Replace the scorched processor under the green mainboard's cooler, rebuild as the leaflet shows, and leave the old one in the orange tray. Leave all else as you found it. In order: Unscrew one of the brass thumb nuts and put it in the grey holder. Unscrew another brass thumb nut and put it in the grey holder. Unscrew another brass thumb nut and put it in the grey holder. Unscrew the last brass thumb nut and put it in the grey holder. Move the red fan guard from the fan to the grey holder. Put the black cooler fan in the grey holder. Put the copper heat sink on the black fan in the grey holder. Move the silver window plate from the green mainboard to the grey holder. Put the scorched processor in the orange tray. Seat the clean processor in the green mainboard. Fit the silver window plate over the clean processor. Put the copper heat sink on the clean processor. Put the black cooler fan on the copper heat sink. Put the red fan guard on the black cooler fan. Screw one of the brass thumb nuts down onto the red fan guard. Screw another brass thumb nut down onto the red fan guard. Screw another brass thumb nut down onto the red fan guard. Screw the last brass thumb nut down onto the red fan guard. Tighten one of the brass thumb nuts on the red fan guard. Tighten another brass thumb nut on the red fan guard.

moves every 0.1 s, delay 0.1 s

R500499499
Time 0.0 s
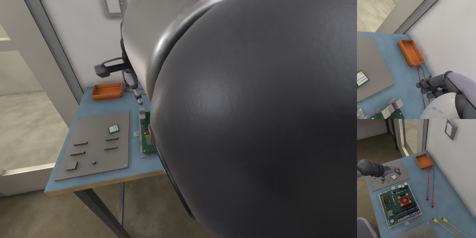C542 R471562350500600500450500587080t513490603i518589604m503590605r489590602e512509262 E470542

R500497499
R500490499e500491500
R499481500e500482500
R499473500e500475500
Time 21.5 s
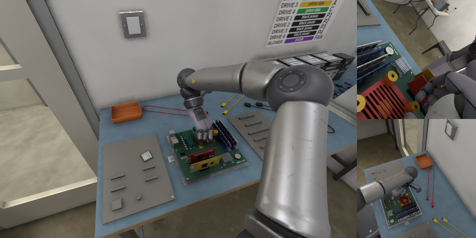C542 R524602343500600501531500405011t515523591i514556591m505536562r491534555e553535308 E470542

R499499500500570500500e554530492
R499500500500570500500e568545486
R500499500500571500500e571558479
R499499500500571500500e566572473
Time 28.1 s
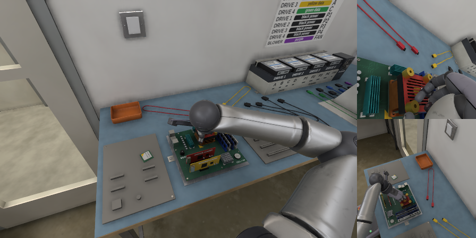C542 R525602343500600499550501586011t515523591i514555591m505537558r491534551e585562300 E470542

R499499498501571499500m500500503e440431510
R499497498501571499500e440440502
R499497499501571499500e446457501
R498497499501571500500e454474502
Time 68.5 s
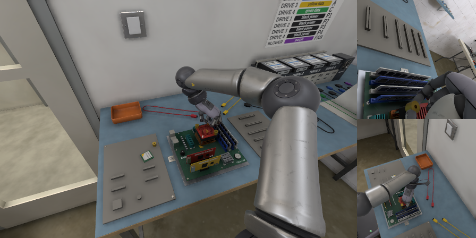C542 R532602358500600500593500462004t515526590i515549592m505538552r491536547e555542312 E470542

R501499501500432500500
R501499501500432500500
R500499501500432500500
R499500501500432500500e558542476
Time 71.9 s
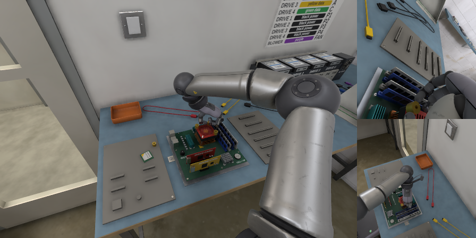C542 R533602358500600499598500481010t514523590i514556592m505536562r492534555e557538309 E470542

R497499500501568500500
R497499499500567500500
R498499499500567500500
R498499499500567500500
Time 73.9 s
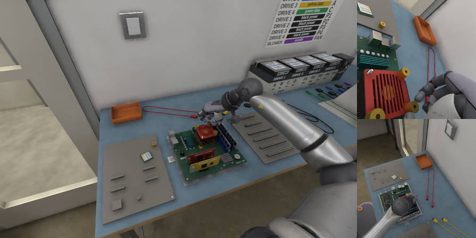C542 R532603360500600500416500555010t514523591i514556592m505536562r492534556e593580291 E470542

R499501499t500504500i500495500
Rt500505500i501495500
Ri501495500
Rt500498500i501494500
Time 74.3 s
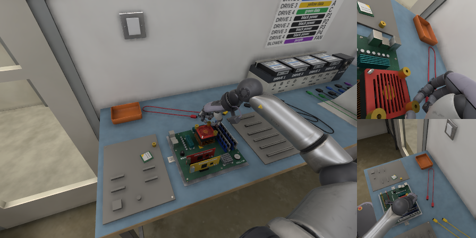C542 R532603360500600500416500555005t514526591i515552592m505536562r492534556e593580291 E470542

R499500500500499500500i500499499
R499500500500498500500t501502498i501496497r500500499
R499500499500491500500t501507497i501493496m500500498r500500497
R499499499500482500500t501505498i501496498m500500497
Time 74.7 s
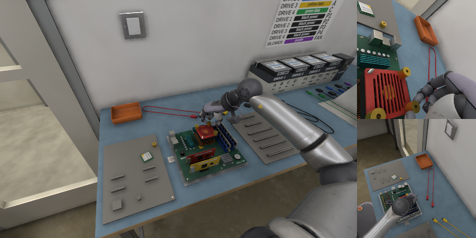C542 R532603360500600500415500553005t515525590i516550591m505536562r492534555e593580291 E470542

R498499499500469500500t500503499
R498499499500458500500i501496498m500500497r500500498e488466517
R499499498500447500500t500504499i500495498r500500498
R499499498500439500500t500505498i500494497m500500497r500500498e466456533
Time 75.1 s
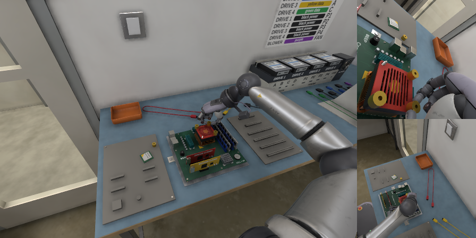C542 R531603360500600500401500516004t515526590i516549591m505536558r492534552e591572294 E470542

R499499499500434500500t501505498i501493497r500500498
R498500499500432501500t501506498i502491496m500500497r500500498
R498499498500431501500t501507497i502491495r500501498
R499499498500431501500i502490495m500501498r500501498
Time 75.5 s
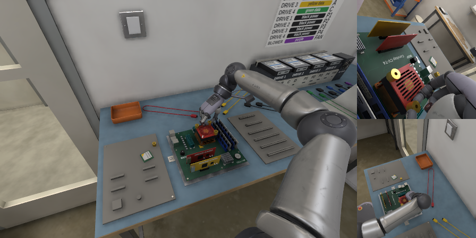C542 R531602359500600500420500440003t514527590i516550592m506536555r492534549e578558306 E470542

R499499497500431500500
R500500497500432500500m500501499r500501499e459489516
R500500498500432499500r500501499e463481508
R500499498500432499500e469474501
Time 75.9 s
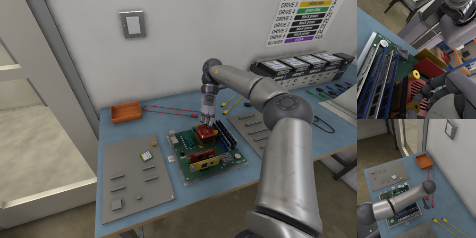C542 R531602358499600500491500400004t514527590i516549591m506537553r491535548e561553315 E470542

R501499499500431499500e477470495
R501499499500431500500
R502499499500432500500
R502499500500432500500
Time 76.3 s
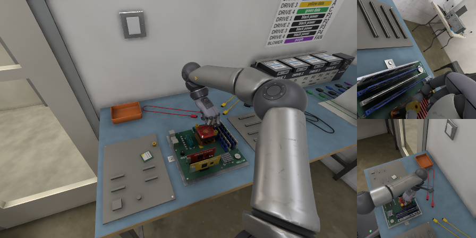C542 R532602358500600499569500427004t514527590i516549592m506538553r491536547e552544314 E470542

R501499500501431500500
R501499500501431500500
R501499500500432500500
R500499501500432500500
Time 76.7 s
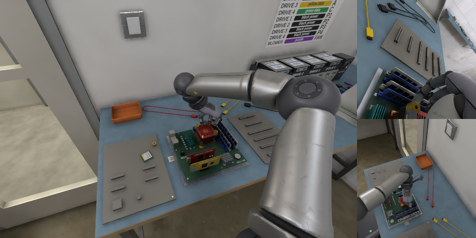C542 R533602358500600500600500503004t514526590i516548592m506538553r491536547e560540309 E470542

R500499501500432500500
R499499501500432500500e559543476
R498500501500432500500e559576479
R497500500500432500500
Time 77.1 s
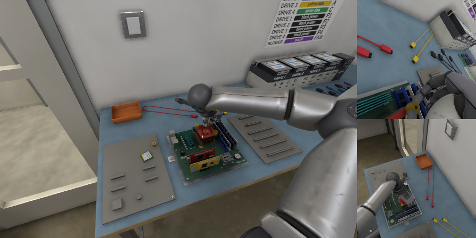C542 R533602359500600499564500577004t514526590i516548592m506538553r491536547e578546301 E470542

R498500500500432500500
R498499500500434500500e523568476
R499499500500440500500
R499499500501447500500t503508497r500501500
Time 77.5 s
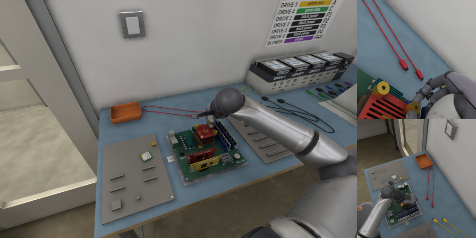C542 R532602359500600499489501599004t513526590i516549592m506538553r491536547e592577293 E470542

R499499500501459500500
R499499500500472500500
R499499499500485500500
hold
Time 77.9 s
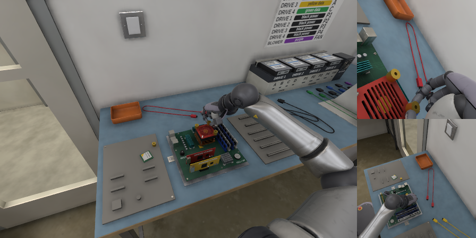C542 R532602360500600500444500583004t515526590i516548592m506538553r491536547e594582289 E470542

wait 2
Rt501506497i500493496
R499499499500502500500t500502499i500498499
R500499499500509500500t500499500i500501500
R500499499500518500500t500498500i500502500
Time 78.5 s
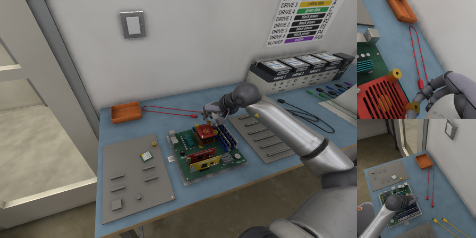C542 R532602360500600500442500582004t515526590i515549592m506538553r491536547e594582289 E470542

R500499499500531499500t500496500i500503500
R500499499500542499500t500495500i500504500
R500499498500553500500t500498500
R500499498500561500500t500501500i500504500m500499504r500499503
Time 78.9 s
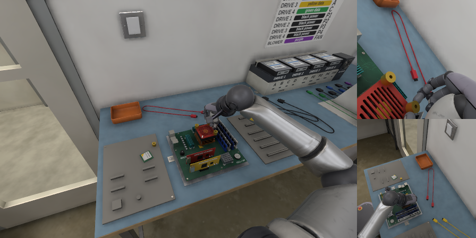C542 R532602359500600500471501596010t514522590i515552592m506538553r491536547e594580290 E470542

R499499498500566500500m500500505r500498505
R499498499501568500500i499501499m500500505r500498506
R499499499501569500500m500500505r500499505
R498499498501569499500i499500500m500499504
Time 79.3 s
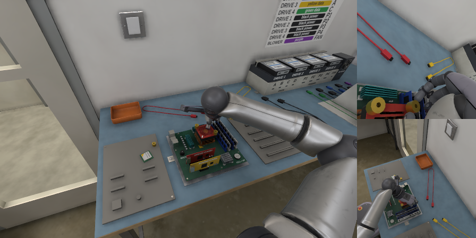C542 R532602359500600499547501588011t514523590i515556592m506537558r492534552e587564299 E470542

R498500498500568499500m500500503r500500502e445449523
R497500498500568499500e439447516
R499498498501568499500e435449509
R499497498501569499500e436462506
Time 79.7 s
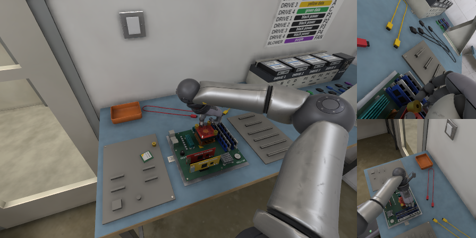C542 R532603358500600498597501524010t514523590i514556592m506537562r492534555e568546308 E470542

R498496499501569499500e446480507
R497497500501568500500e463500511
R497499500501568500500
R497500500500567500500
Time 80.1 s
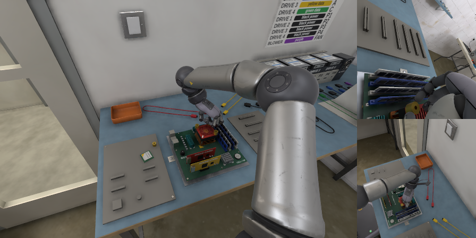C542 R532602358500600500582500442011t514523590i514556592m506537562r492534555e549536311 E470542

R498499500500567500500
R498499500500567500500
R499499499500568500500e533515499
R500499499500568500500e549519493
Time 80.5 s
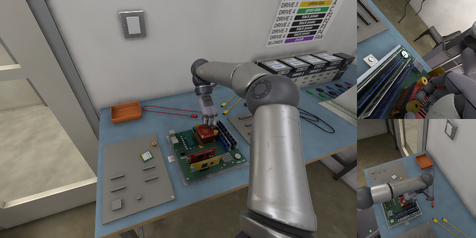C542 R531602359501600500512500401011t514523590i514556592m506537562r492534555e549542314 E470542

R500499500500568501500e561522485
R500499500500568500500e565525477
R500498500500569500500
R500498500500568500500e562534465
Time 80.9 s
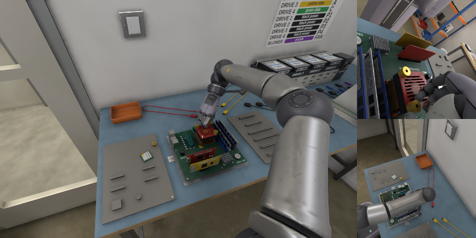C542 R531602359501600500434500425011t514523590i514556592m506537562r492534555e568549310 E470542

R499499499500568501500e557550464
R498499500500566501500
R499498500501561501500
R499497500501553501500e520550479
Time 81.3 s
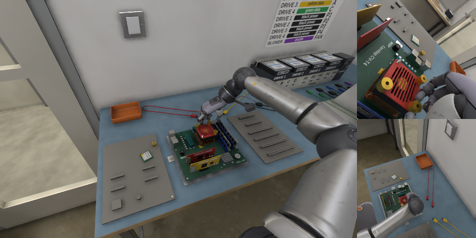C542 R532602359501600499400501499011t514523590i514556592m506537562r492534555e588564298 E470542

R499498500501540501500
R501500501500528500500
R500500500500515500500
R500500500
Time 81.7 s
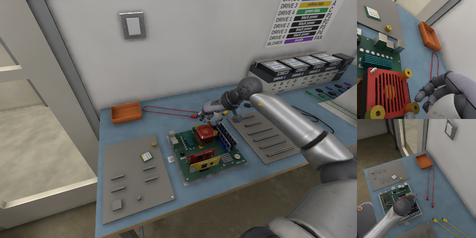C542 R532603360500600500414500550011t514523590i514556592m506537562r492534555e593579291 E470542

hold
hold
Rt500504500i500496500
R499500499t500505500i501495500
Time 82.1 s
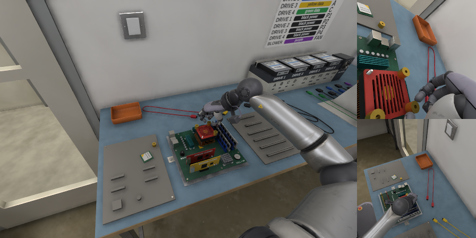C542 R532603360500600500416500555010t514523590i514556592m506537562r492534555e593580291 E470542

Ri501495500
Rt500498500i501495500
R499500499500499500500i500495500
R499500500500498500500t500501499i500497498
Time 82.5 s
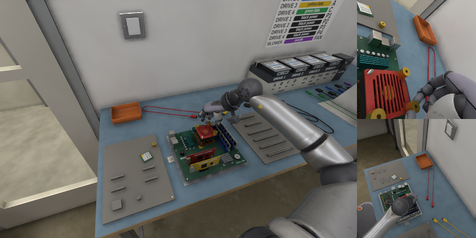C542 R532603360500600500416500555006t514525590i515550592m506537562r492534555e593580291 E470542

R500500499500491500500t501505498i501495497m500500497r500500497
R500500499500482500500t501507497i501494496
R499500499500469499500t501503499i501497498
R498500499500458499500t500503499i501496498m500500497r500500498
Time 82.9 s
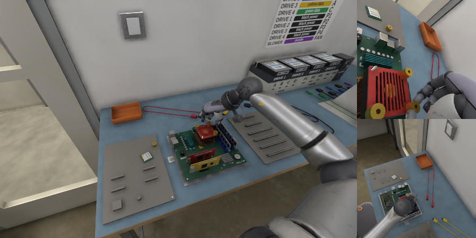C542 R532603360500600500409500543004t515526589i515549591m506537559r492534553e593578292 E470542

R499499498500446500500t500504498i501495497r500500498e478457525
R499499498499439500500t500505498i501494497m500500497r500500498
R498499498500434500500t500505498i501492496m500500497r500500498
R498499498500432501500t500506498i502491495r500500498
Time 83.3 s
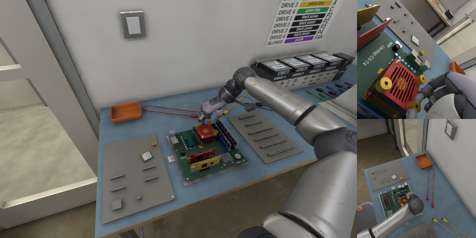C542 R532602359501600499402501478004t515527589i515550591m506537556r492534550e587564299 E470542

R498499498500431501500m500500498r500501498
R499499497500431501500t500508497i502489495m500501498r500501498
R499499497500432500500
R500499497500432500500r500501499
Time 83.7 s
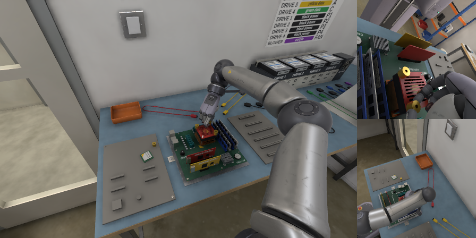C542 R531602359500600500452500412004t514527589i515550592m506538553r492535548e568555311 E470542

R500499498500432500500t501508497r500501499e463482509
R500499498500432500500e468473501
R501499498500432500500e476468494
R501499499500432500500
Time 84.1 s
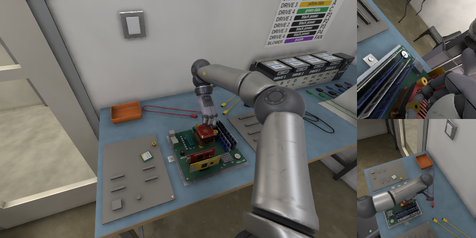C542 R531602358500600500533500406004t515527590i515549592m506538553r492536547e555549316 E470542

R502499499500432500500
R502499499500431500500
R502499500500431500500
R501499500500432500500
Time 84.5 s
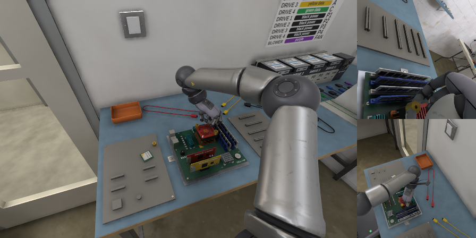C542 R532602358500600499592500462004t515527590i515549592m506538553r492536547e555541312 E470542

R501499501500432500500
R501499501500432500500
R500500501500432500500
R499500501500432501500e561549478
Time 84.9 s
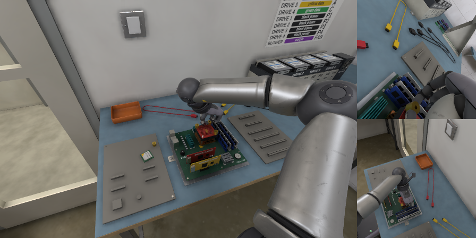C542 R533602359500600499590500544004t515526590i515548592m506538553r492536547e568540305 E470542

R497500501500432501500e562582480
R497500501500432501500
R498500501500433500500
R499500500501434499500e522565476
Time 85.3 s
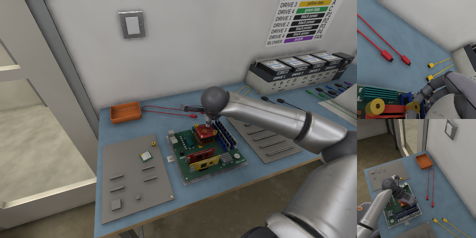C542 R532602359499600499527501596004t515527590i515549592m506538553r492536547e588563297 E470542

R499500500501440500500
R500500500500448500500
R499499500500460500500
R499499500500473500500
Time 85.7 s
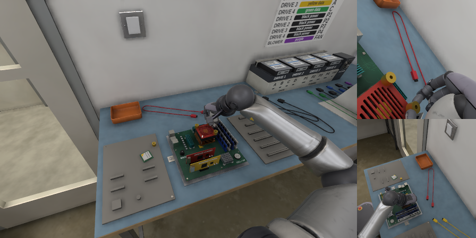C542 R532602359501600500457500591004t515527590i515549592m506538553r492536547e594580290 E470542

R499499500500485500500
Rt500507497i502491495
Rt499504498i501494497
Rt499503498i501495497
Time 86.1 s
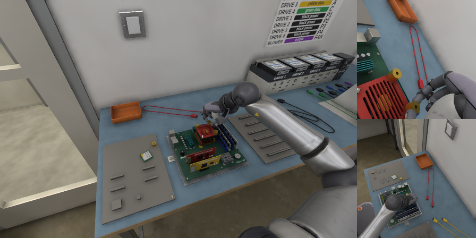C542 R532602360500600500441500581004t515527590i515549592m506538553r492536547e594581289 E470542

hold
Rt500503499i501496498
Rt500501500i500499500
R500499499500502500500t500499500i500501500
R500499499500509500500t500498500i500502500
R500500499500518500500t500497500i500503499
R500500499500531500500t499496500i499504500
